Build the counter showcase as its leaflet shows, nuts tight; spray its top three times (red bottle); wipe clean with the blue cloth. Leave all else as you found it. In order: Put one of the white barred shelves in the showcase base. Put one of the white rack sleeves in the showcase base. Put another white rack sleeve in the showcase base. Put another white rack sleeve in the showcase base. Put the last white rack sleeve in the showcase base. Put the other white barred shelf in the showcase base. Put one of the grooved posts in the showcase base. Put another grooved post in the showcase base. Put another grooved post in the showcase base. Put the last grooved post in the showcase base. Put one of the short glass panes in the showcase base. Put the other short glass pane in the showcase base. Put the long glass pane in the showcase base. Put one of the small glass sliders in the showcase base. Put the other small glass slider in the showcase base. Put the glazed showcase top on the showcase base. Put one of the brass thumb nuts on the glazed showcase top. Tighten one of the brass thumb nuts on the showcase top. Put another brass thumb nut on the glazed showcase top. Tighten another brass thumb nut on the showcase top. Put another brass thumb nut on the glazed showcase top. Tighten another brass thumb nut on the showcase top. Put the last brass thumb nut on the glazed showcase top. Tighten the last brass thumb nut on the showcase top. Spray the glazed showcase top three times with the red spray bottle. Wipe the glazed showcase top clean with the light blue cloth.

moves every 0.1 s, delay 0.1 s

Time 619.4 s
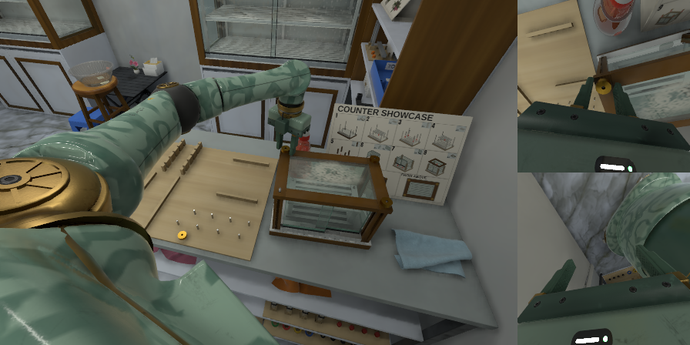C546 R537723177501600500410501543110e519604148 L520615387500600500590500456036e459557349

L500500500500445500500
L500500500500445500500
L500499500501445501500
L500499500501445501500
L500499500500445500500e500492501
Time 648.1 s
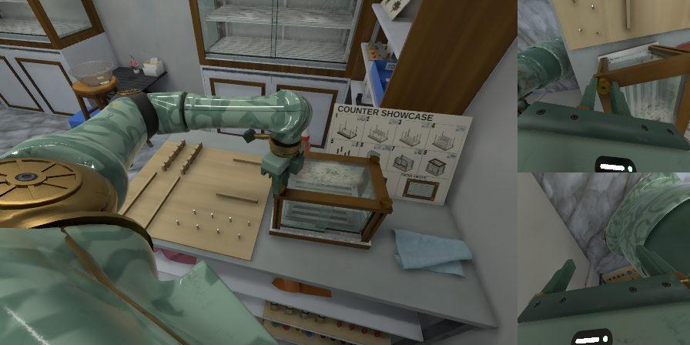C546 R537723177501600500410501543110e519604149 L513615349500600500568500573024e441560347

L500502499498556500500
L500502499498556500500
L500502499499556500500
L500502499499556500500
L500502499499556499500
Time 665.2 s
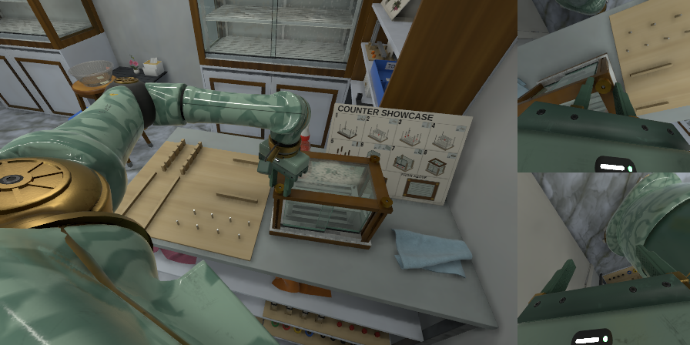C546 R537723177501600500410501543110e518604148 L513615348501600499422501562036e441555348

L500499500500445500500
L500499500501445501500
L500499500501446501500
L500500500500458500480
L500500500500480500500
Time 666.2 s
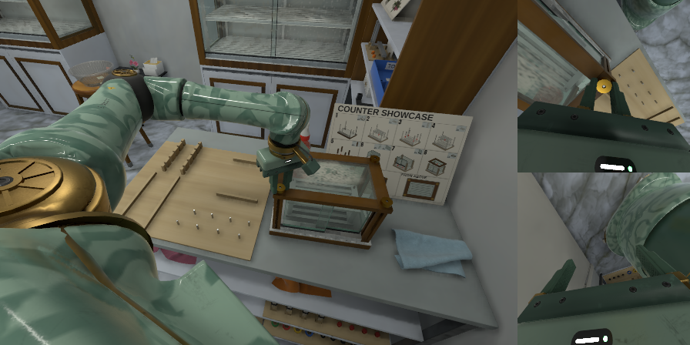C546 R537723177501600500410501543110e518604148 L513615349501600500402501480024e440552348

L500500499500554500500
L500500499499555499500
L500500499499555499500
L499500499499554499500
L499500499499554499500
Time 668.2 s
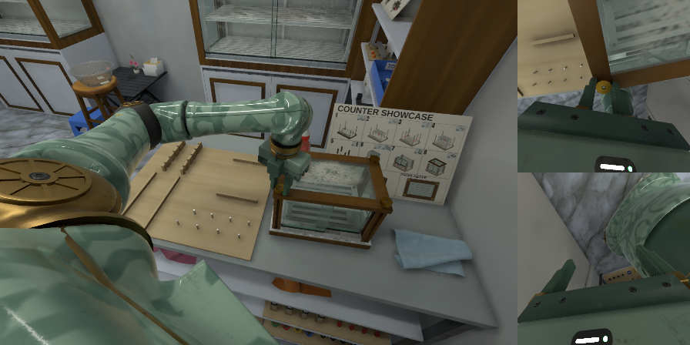C546 R537723177501600500410501543110e518604148 L513615349499600500574501433027e441565346

L499500500499521500500
hold
hold
L500500500500514499500e500506497
L500500500500527499500
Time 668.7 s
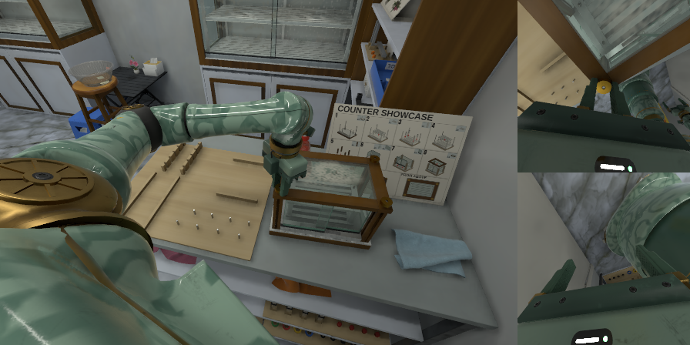C546 R537723177501600500410501543110e518604148 L513615349499600500549500413024e441566345

L499500500500521500500
hold
hold
L500500500500501500517
hold
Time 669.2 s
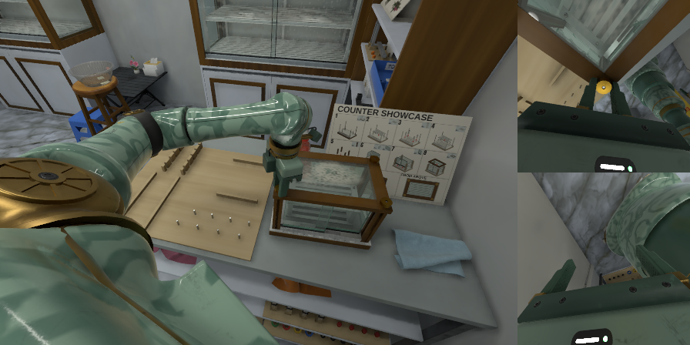C546 R537723178501600500410501543110e519605149 L513616349500600500529500404026e441569344

hold
L500500500500501500500
L500497500
L500487500
L500477500
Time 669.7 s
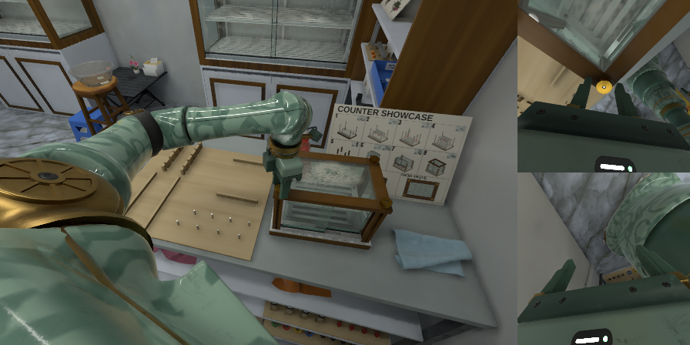C546 R537723177501600500410501543110e519605149 L513614349500600500528500404043e441569344

L500476500
L500480500
L500488500
hold
hold
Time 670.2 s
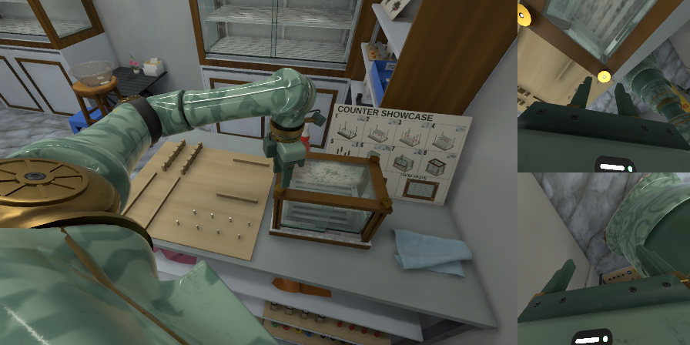C546 R537723177501600500410501543110e519605149 L513605349500600500528500404043e442563346

hold
B500500497
B502499487
B504498473
B505498459
B507497447
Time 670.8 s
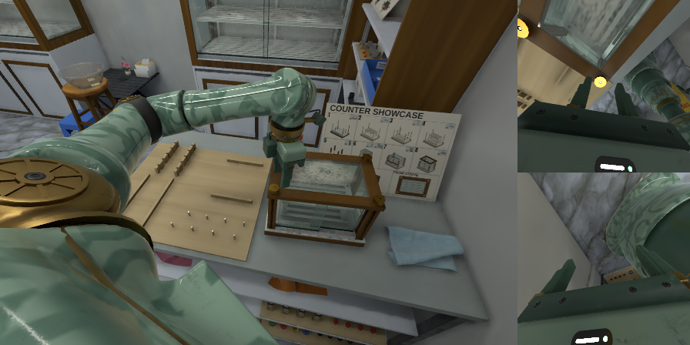C546 R537723177501600500410501543110e519605149 L513605349500600500528500404043e442563346

B508497438
B509496432
B509496429
B509496429
B509496432
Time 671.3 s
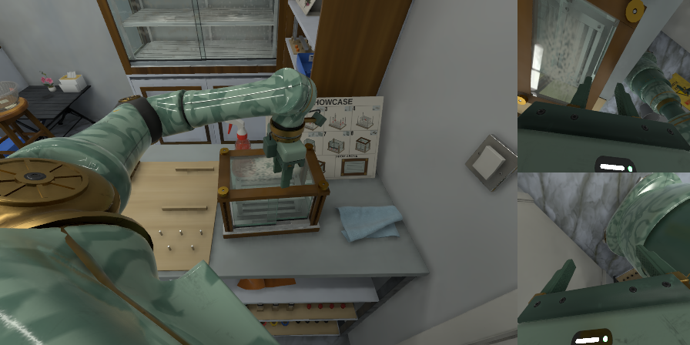C546 R537723177501600500410501543110e519604149 L513605349500600500528500404043e442563346

B508497438
B506497448
B505497460
B504499473
B502500487
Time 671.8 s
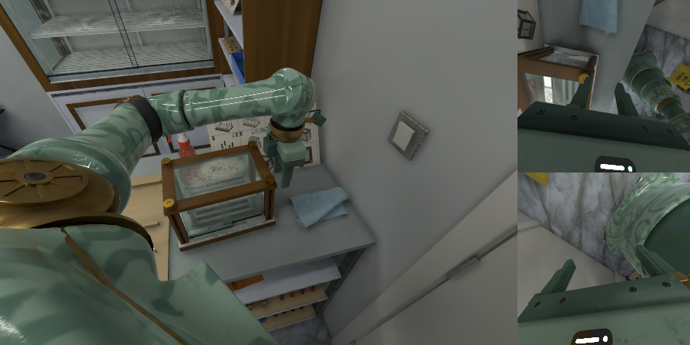C546 R537723178501600500410501543110e518605149 L513605349499600500528500404043e443563347

hold
hold
hold
hold
hold
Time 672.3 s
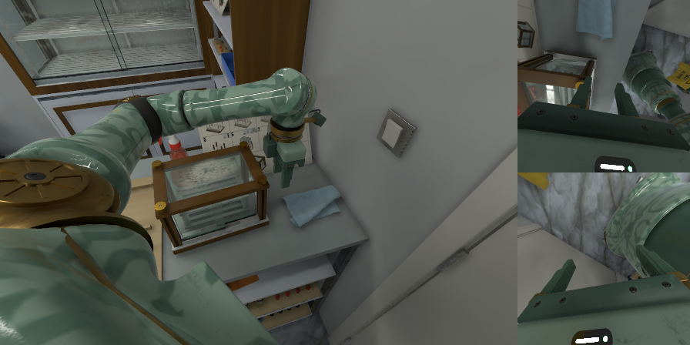C546 R537723178501600500410501543110e519605149 L513605349500600500528500404043e442563346

hold
hold
hold
L490497503501498498532
L480494507502495495500
L472493510503493493500
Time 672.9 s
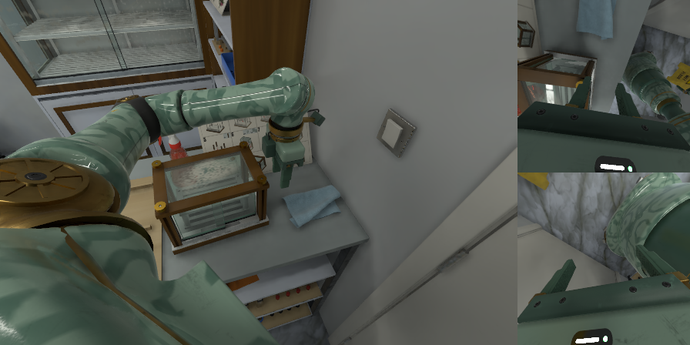C546 R537723177501600500410501543110e518605149 L510604350502600501530501405074e435561345

L468493512503492491500
L462494514504490489500
L457495517506487487500
L455494519507486485500
L455494520509485484500
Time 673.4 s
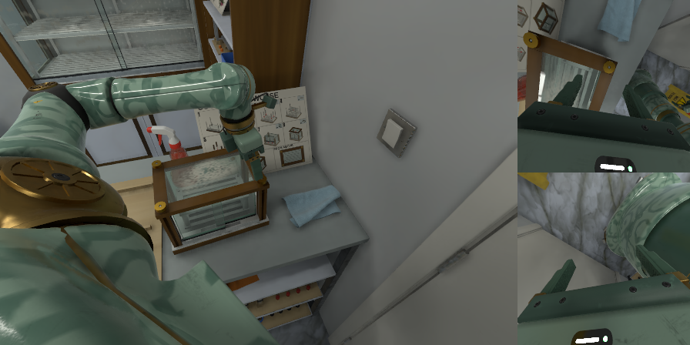C546 R537723177501600500410501543110e519605149 L490601358521597512548500412075e405542332

L454495521510484484500e466432455
L454496522510483484500
L453497523511482485500
L452498522512481486500
L452499521512479486500e479503464
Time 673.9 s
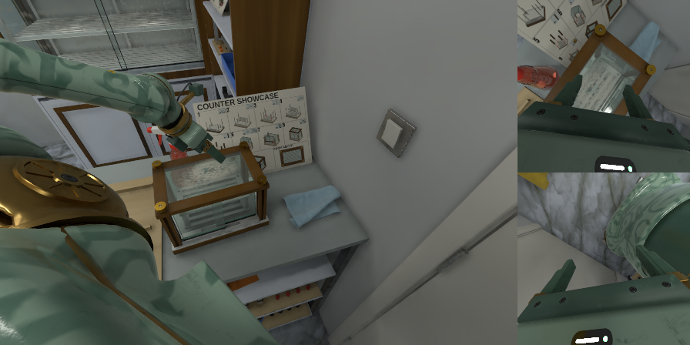C546 R537723177501600500410501543110e519605149 L465599370539583540573498432075e391517310

L452500521511477488500e476522464
L451501522509475491500e478533467
L451502522506472493500
L455503521503470495500
L459502519500471496500
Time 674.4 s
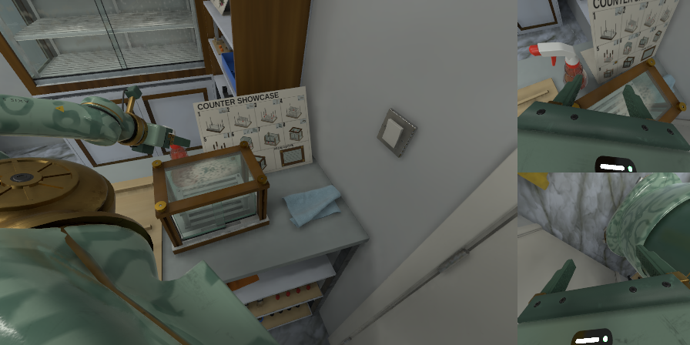C546 R537723177501600500410501543110e519604149 L440599381530568567594491467075e382528296

L468501514497475497500e498511500
L478500509496481498500
L489499505497489499500
hold
hold
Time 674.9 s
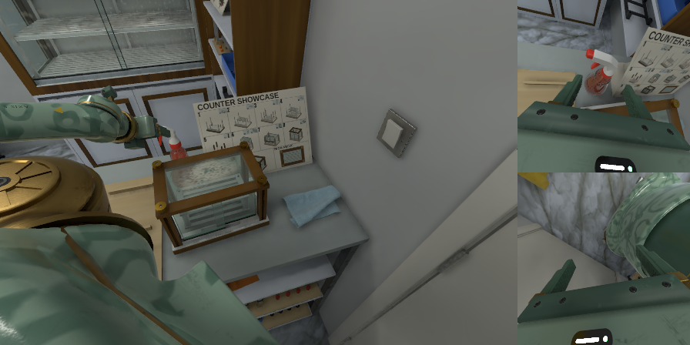C546 R537723177501600500410501543110e519605149 L425600388507570571598484507075e381534295

hold
hold
L502506510
L504512520500499500500
L504515525
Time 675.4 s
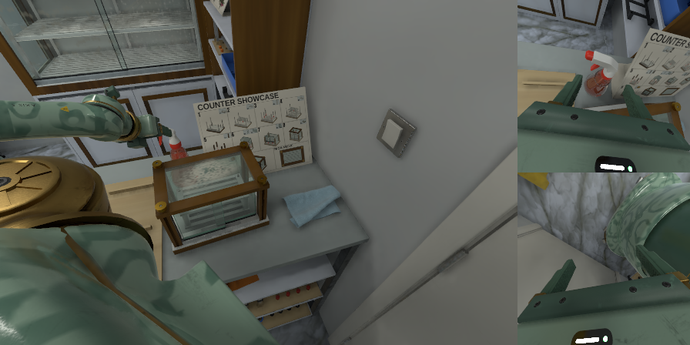C546 R537724178501600500410501543110e519605149 L426602391506570571598484507075e382535298

L503517524500499500500
L502518522
L501518520500499501500
L500515515
L500511510
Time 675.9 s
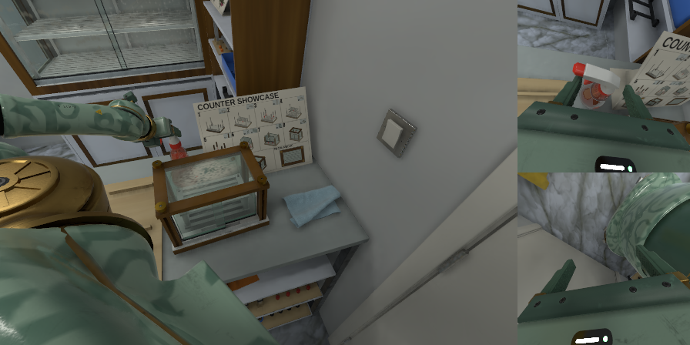C546 R537723177501600500410501543110e519605149 L427612403504570571598485509075e388539311

L500505505
hold
hold
L500500500500500500492
L500501500500500500482
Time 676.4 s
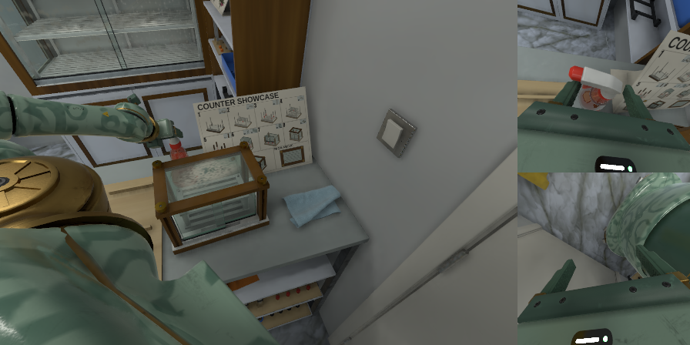C546 R537723177501600500410501543110e519605149 L427614405504570571598485509072e390540314

hold
hold
hold
L500491500e497501495
L500481500500499500500
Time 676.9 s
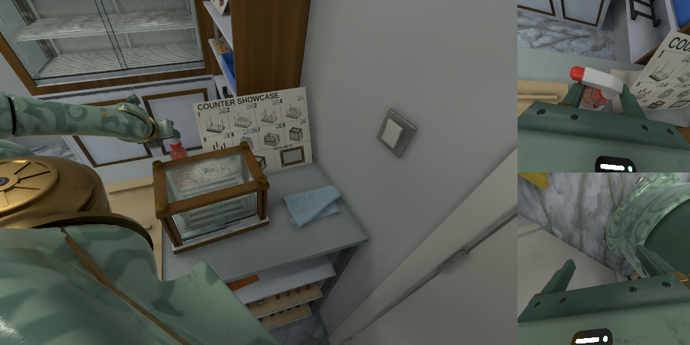C546 R537723177501600500410501543110e519605149 L427614405504570571598485509058e390540314

L500474499501496499500
L498474496502491499500
L496480495504484499500
L495488494505479498500
L495492493506477498500
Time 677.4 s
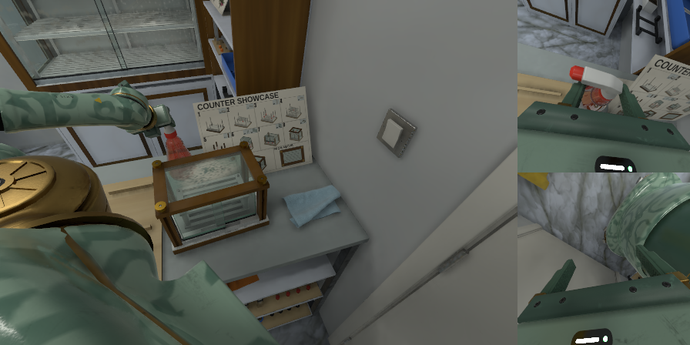C546 R537723177501600500410501543110e519604149 L425602403489567574593482531058e388539311

L495493492506476499500e505508510
L495495492506476499500
L495496493506476498500
L496497493506476498500
L497496494506476499500
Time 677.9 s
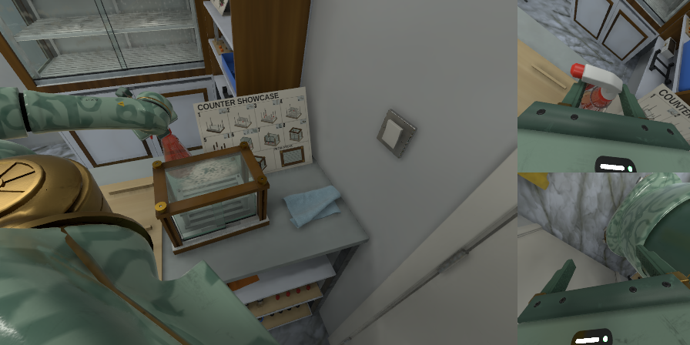C546 R537724177501600500410501543110e519605149 L422601399462561569573474563058e391542316

L498497494506476499500
L500498495506476498500
L501499495506476498500
L502499496505475499500
L502499497505475499500
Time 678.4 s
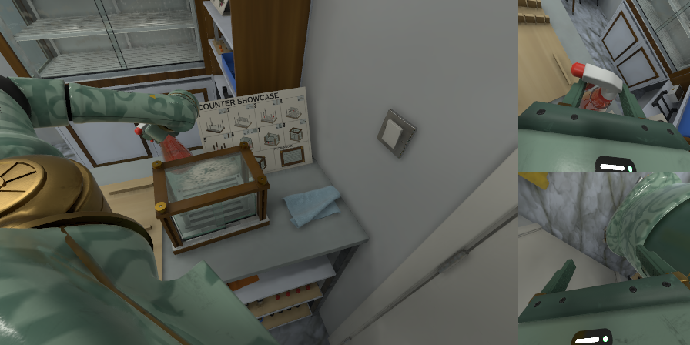C546 R537724177501600500410501543110e519605149 L421600396436557552538465586058e400543328

L503500498506476499500
L503500498507476499500
L504500499507476498500
L504501501506476498500
L504501502506476499500
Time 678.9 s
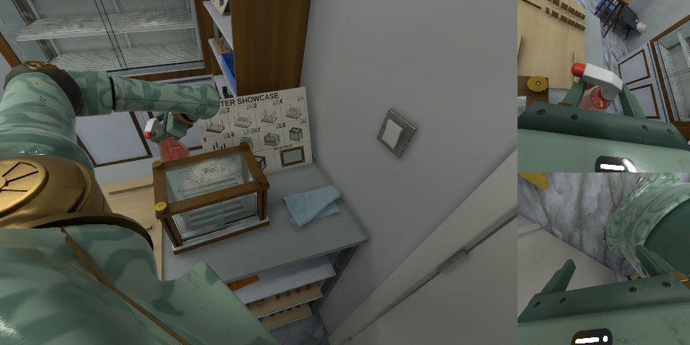C546 R537724177501600500410501543110e519605149 L423601396420556523494456589058e414545338

L505501503506477499500
L505502503507477498500
L506502504507477498500
L506502505506478499500
L506502505506480499500
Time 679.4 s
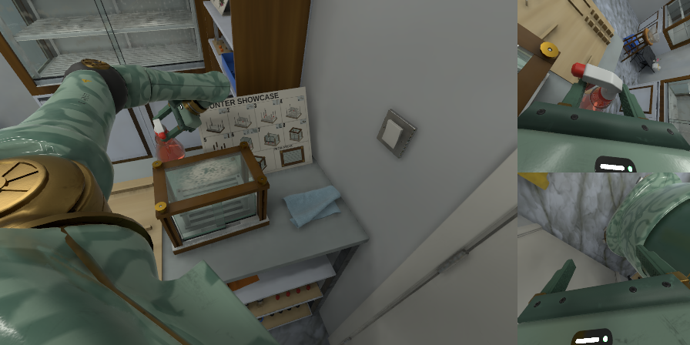C546 R537724177501600500410501543110e519605149 L426603398419558491455449573058e430547346

L505501504505484499500
L502500502503491500500
hold
hold
L500498500
